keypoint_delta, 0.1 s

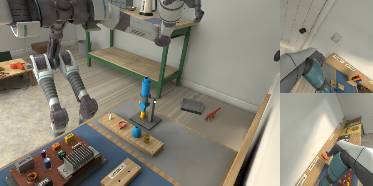R -214 -5 542, 84 48 -26, -34 8 -94, 77, tips 22 -11 153, 21 119 156, 8 54 93. L 183 87 868, -42 40 -81, -90 -27 33, 119, tips 21 14 152, 30 -130 154, 6 -130 154. Camera 488, 4 50 86, 100 -8 0

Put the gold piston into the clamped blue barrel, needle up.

R524533498483523486506487505t500511501i500493499m500500500 L500500500
